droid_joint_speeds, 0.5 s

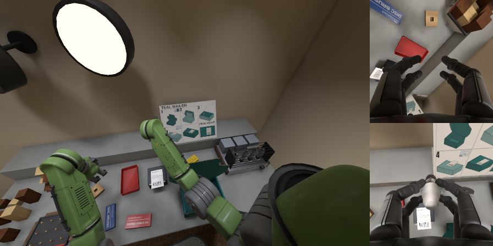R joints -23 -3 67 57 125 110 -97, 629 -53 321, 57 -12 -82, -19 -98 0, 17, tips 18 -17 145, 18 16 145, -18 16 145, -18 -18 145. L joints 10 -11 53 92 128 138 -28, 537 279 299, 43 8 -90, 73 55 40, 39, tips 19 27 147, 18 -28 147, -18 -28 147, -18 27 147. Torso joints 822. Base. Camera 113 -25 876, 70 -26 -67, -34 -94 0

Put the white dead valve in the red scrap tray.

[0.01, 0.01, -0.01, 0.00, 0.02, -0.01, 0.00, 0.98, 0.000, 0.000, 0.000, 0.000, 0.000, 0.000, 0.000, 0.000, 0.000, 0.000, 0.000, 0.000, -0.01, 0.01, 0.00, -0.01, 0.00, 0.00, 0.01, 0.69, 0.000, 0.000, 0.000, 0.000, 0.000, 0.000, 0.000, 0.000, 0.000, 0.000, 0.000, 0.000, 0.000, -0.045, 0.094, 0.375]
